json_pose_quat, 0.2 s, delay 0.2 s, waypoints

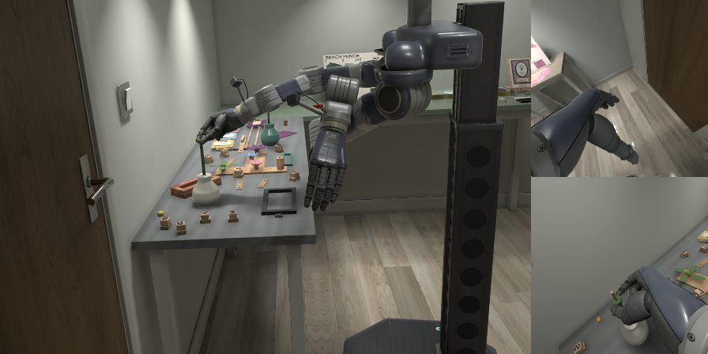R 657 -18 206, 59 56 -58, 69 -73 -1, 7, tips 15 31 124, 16 61 125, 6 45 63, -10 43 56, -22 41 51. L 283 385 188, 30 -2 -96, 9 -99 5, 96, tips 15 12 123, 21 -106 124, 4 -106 125, -13 -107 122, -28 -104 102. Base. Camera 152 1458 589, 20 -93 -32, -98 -19 -6
{"right": {"position": [0.657, -0.018, 0.206], "rotation": [0.173, -0.827, -0.326, -0.423], "gripper": 0.007, "thumb": [0.015, 0.031, 0.124], "index": [0.016, 0.061, 0.125], "middle": [0.006, 0.045, 0.063], "ring": [-0.010, 0.043, 0.056], "little": [-0.022, 0.041, 0.051]}, "left": {"position": [0.283, 0.385, 0.188], "rotation": [0.016, 0.988, 0.049, 0.149], "gripper": 0.096, "thumb": [0.015, 0.012, 0.123], "index": [0.021, -0.106, 0.124], "middle": [0.004, -0.106, 0.125], "ring": [-0.013, -0.107, 0.122], "little": [-0.028, -0.104, 0.102]}, "base": [0.000, 0.000, 0.000]}

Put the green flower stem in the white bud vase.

{"right": {"position": [0.657, -0.017, 0.198], "gripper": 0.000, "thumb": [0.016, 0.044, 0.120], "index": [0.017, 0.049, 0.121], "ring": [-0.011, 0.043, 0.055], "little": [-0.021, 0.040, 0.052]}, "left": {"position": [0.283, 0.384, 0.189], "rotation": [0.016, 0.987, 0.049, 0.149]}}
